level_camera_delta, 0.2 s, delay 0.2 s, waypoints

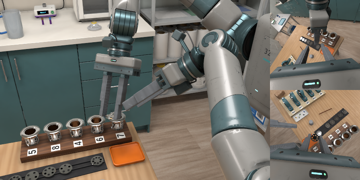R -70 474 638, -15 87 -46, -87 10 48, 37. L -1 419 611, -74 66 12, 48 38 79, 54. Camera 632, 0 53 85, 100 0 0

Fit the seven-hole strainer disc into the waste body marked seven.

R510530590531497493498 L532506460501499500500
